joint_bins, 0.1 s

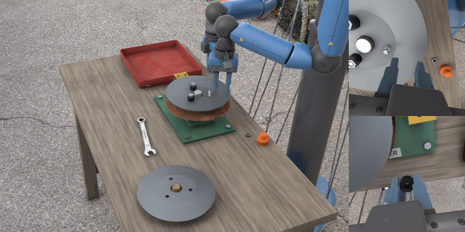R joints -17 -24 123 0 -99 16, 277 -153 136, 0 1 -100, 2 -100 -1, 23. L joints -39 -5 113 0 -108 -81, 324 16 163, 0 0 -100, -86 50 1, 30. Torso joints 806. Base. Camera 971 1186 994, -30 -75 -58, -93 37 1

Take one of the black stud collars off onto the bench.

139 124 119 129 141 116 0 125 136 119 128 128 93 82 128 128 128 128
